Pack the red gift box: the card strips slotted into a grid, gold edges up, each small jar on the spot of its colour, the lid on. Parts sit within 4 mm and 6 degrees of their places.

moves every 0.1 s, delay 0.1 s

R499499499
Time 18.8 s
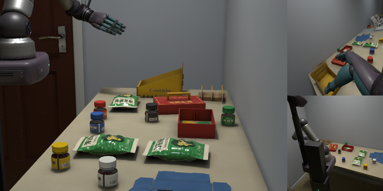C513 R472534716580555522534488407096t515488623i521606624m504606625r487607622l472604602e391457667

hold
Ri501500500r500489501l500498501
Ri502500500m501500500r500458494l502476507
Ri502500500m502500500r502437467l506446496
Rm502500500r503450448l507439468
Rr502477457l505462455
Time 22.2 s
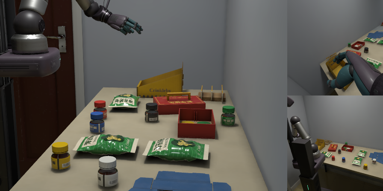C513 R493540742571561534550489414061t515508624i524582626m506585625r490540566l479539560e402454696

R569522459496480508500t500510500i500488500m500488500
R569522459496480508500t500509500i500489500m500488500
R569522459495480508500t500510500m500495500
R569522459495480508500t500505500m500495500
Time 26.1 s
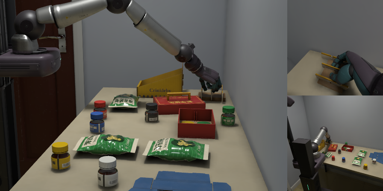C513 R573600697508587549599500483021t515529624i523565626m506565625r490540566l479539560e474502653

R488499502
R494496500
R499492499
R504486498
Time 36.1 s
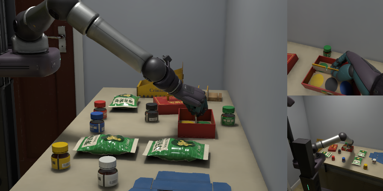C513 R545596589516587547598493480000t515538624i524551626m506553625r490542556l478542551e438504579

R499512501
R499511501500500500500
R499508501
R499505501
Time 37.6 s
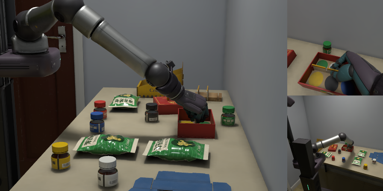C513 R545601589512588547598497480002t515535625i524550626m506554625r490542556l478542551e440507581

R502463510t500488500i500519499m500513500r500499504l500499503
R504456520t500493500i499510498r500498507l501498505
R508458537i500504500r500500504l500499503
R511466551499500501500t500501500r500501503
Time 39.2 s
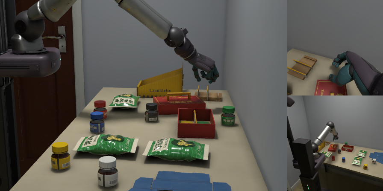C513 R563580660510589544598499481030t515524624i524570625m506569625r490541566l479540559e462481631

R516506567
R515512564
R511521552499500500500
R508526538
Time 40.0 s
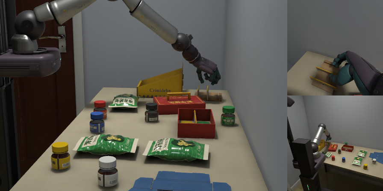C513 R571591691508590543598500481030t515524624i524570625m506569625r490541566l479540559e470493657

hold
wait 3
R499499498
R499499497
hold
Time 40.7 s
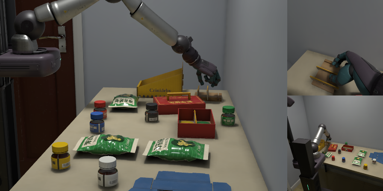C513 R571592692508590543598500481030t515524624i524570625m506569625r490541566l479540559e470493657

hold
hold
R501508499t500504500i500495500m500495500
R502516498500499500500
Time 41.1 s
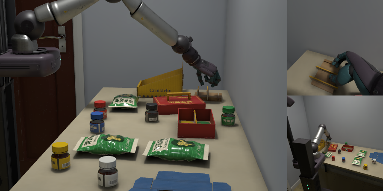C513 R571592691508590543598500481030t515524624i524569625m506569625r490541566l479540559e470493656

R502522498t500504500i500495500m500495500
R502520498t500503500i500495500m500495500
R500515500t500503500i500495500m500495500
R500509500t500503500i500494500m500495500
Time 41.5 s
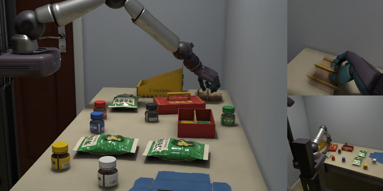C513 R572599691508590543598500482018t515529624i524563626m506562625r490541566l479540559e472498655

Rt500503500i500494500m500495500
Rt500504500i500494500m500495500
Rt500504500i500494500m500495500
Rt500504501i500494500m500495500
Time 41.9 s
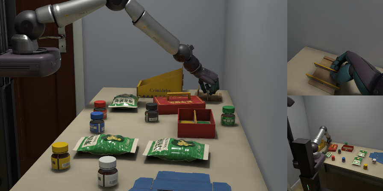C513 R572601691508590543598500482008t515533624i524555626m506556626r490541566l479540559e473500655

Rt500504500m500495499
Rt500505500m500497500
Rt500503499i500497499m500499499
Rt500507498i499495498m500498499r500500499l500500499
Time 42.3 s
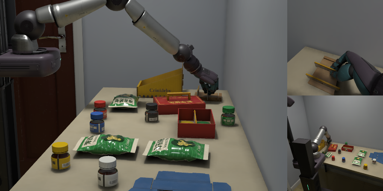C513 R572601691508590543598500482001t515536625i524551626m506552626r490541566l479540559e473500655

Rt500510497i498494498m500496498r500500497l500500497
Rm500496498
R498494499i498494498m500496498r500500497
R498486499t501509497r500500497l501501498
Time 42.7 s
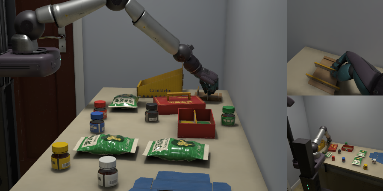C513 R572601691508590543598500482000t515537625i524550626m506551625r490541563l478540557e473500655

R499474499l501501498
R498464497500501500500r500500497l501501498
R494458486500506500500i499495498l500500498
R489457471500512500500r500501497l500500498
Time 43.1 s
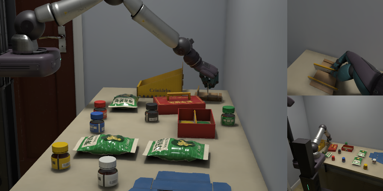C513 R572592690508590543598500481000t515537625i524550626m506551625r490541560l479541554e471495656

R484466458500518500500
R481476451500522500500t502510497i499498499r500501498l500501498
R479487449500523500500
R480492448500524500500r500501498
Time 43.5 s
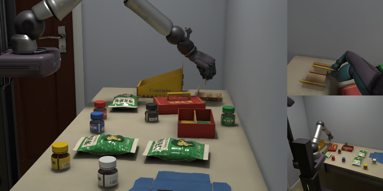C513 R567581676517590540592500460000t515536625i523548625m506551625r490542557l478541552e464481659

R480496448500524500500
R480498448500523500500
R480498448500523500500
R479499448499523500500
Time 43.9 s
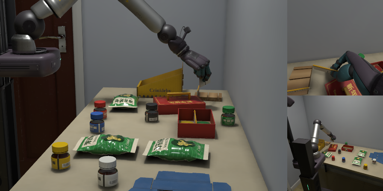C513 R561580658528590534577500436000t515536625i523548625m506551625r490542556l478542551e459476666

R480499449499524500500
R480500449499524500500
R480500449500524500500
R480499449500523500500e501525533
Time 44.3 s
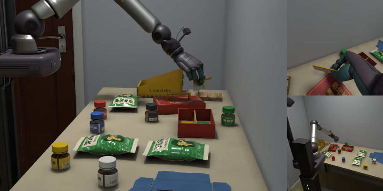C513 R554580640536590525556500417000t515536625i523548625m506551625r490542556l478542551e457477677

R480500449500523500500e503530532
R481499449499523500500e506534529
R481500449499523500500
R481501449499524500500
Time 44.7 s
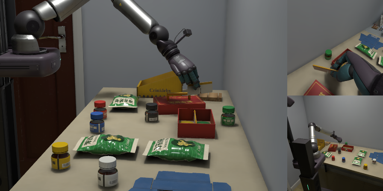C513 R547580620542590512528500404000t515536625i523548625m506551625r490542556l478542551e458489688

R481504449500524500500t503511497i500499500m499495498r499501500
R481507451500523500500
R483512457500520500500
R486517465500516500500
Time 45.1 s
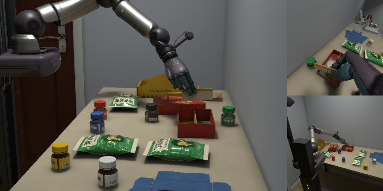C513 R542582604544590501503500400000t516537625i524551626m506551625r490543556l478542551e461498691

R491518477500510500500i499495498
R495516487500505500500
R497509494499502500500
hold
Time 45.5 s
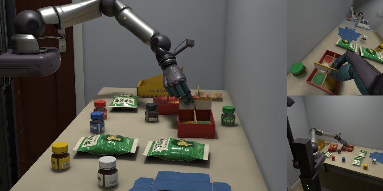C513 R539588597544590496492500400000t516537624i525551626m506551625r489543556l478542551e465508690

hold
hold
R500502498499502501500
R501504497497504502500
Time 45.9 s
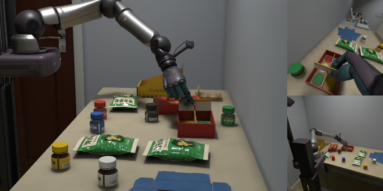C513 R539588596544590495491499400000t516537624i525551626m506551625r489543556l478542551e465509690

R501507498497503502500
R501508499
R499508499
R499509499
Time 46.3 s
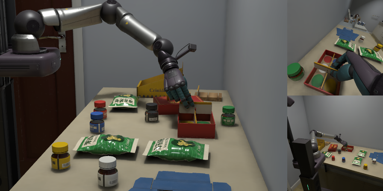C513 R540591596542591491488496401000t516537624i525551626m506551625r489543556l478542551e465515691

R499510499
R499511499
R499512499
R499512499
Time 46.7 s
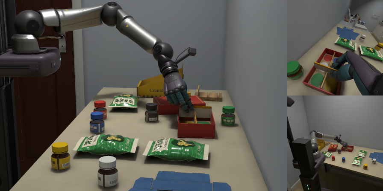C513 R539595596542591491488496401000t516537624i525551626m506551625r489543556l478542551e466518691

R499513499
R499513499
R499512499
R499510500
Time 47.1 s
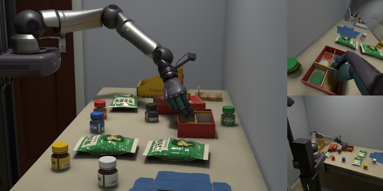C513 R540599596542591491488496401000t516537624i525551626m506551625r489543556l478542551e466520691

R499507500
R499505500
hold
R499501499
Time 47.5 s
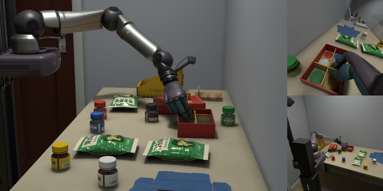C513 R540602596542590491488496401000t516537624i525551626m506551625r489543556l478542551e466522690

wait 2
Rt500505498i499497499m500498498
R499499499t499500500i500499500m500500501
R499496499t500498500i500502500m500502500
R499492499t500496500i501507501m500504500
R500484499t500490499i500513499m500513499r500499502l500499502
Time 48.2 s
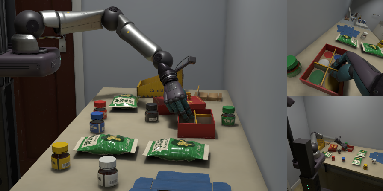C513 R539601596542591491488496401001t516536625i525551626m506552626r489543556l478542551e466522690

R500475501t500485500i501521499m500517500r500500504l500499504
R501463509500496500500t499491500i500515498m500513500r500500504l500499503e494475506
R503456519500491500500t499497500i499508499r500499503l501498503
R507458535500484500500r501497504l501499504
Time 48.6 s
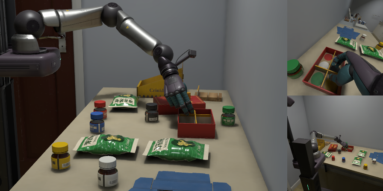C513 R540592597542591492490496401031t515523624i525570625m506569625r490542560l478540555e464513692

R510466548501478500500r501498504l501499504
R512478557501474500500r500499503l501500502
R513486559501472500500i500499500r500500502l500500501
R513493560501472500500r500500502l500500501
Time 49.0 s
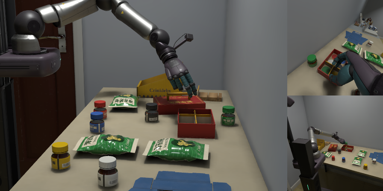C513 R543582612542591502512497401031t515524624i524570625m506570625r490540564l479539559e459499694

R513497559501472500500
R513499559501472500500
R514498560502472500500
R515498561502472500500
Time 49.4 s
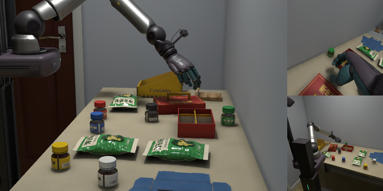C513 R548581633539591517544497410031t515524624i524569625m506570625r490540566l479539560e454482687

R515498561502472499500
R514498560501472499500
R514498560501472500500
R514498560501472500500
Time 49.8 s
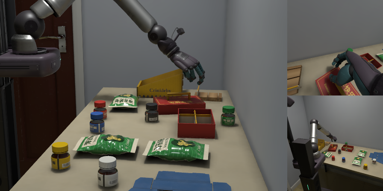C513 R552581655531590530572498430031t515524624i524569625m506570625r490540566l479539560e454473673

R515501560502472500500
R515506559502473501500
R514513557502474501500
R511521548501478501500
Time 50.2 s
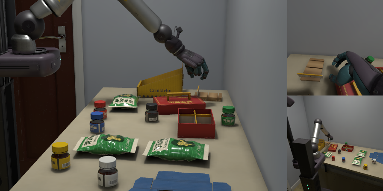C513 R557581677519590539591499458031t515524624i524569625m506570625r490540566l479539560e458474661

R508528536501483500500
R504527521501489500500
R501523510
R500513503
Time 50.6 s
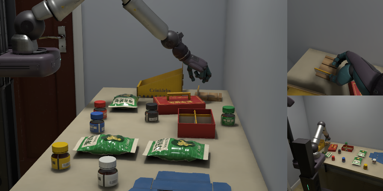C513 R561589692509590542598500480031t515524624i524569625m506570625r490540566l479539560e465484655

R499506500
hold
hold
hold
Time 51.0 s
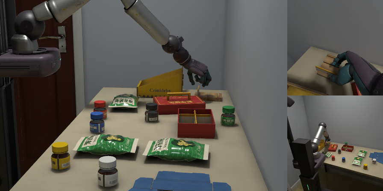C513 R561592693508590543598500481031t515524624i524569625m506570625r490540566l479539560e467487653

R499508500t500505500i500496500m500495500
R499516500
R499521500m500495500
R499521500t500504500i500496500m500495500
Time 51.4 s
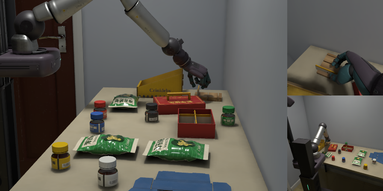C513 R561596693508590543598500481023t515528624i524565625m506565625r490540566l479539560e468488653

R499515500t500504500m500495500
R499510499t500504500i500496500m500495500
Rt500504500i500496500m500495500
R499501499t500504500i500496500m500495500
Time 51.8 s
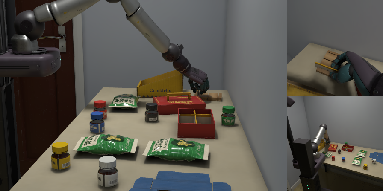C513 R561601693508590543598500481013t515532624i524561625m506559625r490540566l479539560e470493652

Rt500504500i500496500m500495500
Rt500504500i500496500m500495500
Rt500504500i500496500m500495500
Rt500504500i500496500
